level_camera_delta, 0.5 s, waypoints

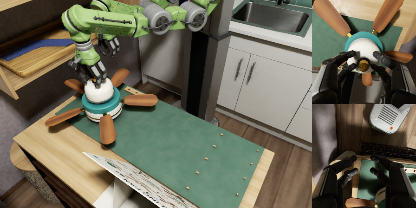R -268 649 1085, 0 100 0, 89 0 -45, 31, tips 18 -24 146, 18 23 146, -18 23 146, -18 -23 146. L -273 569 745, 0 100 0, -89 0 45, 40, tips 18 28 147, 18 -28 147, -18 -27 147, -18 27 147. Base. Camera 786, -2 69 72, 100 3 0

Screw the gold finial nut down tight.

R500500500500500500501t500500500i500500500m500500500r500500500 L520500502500365499499t500500500i500501500m500500500r500500500 B500500500
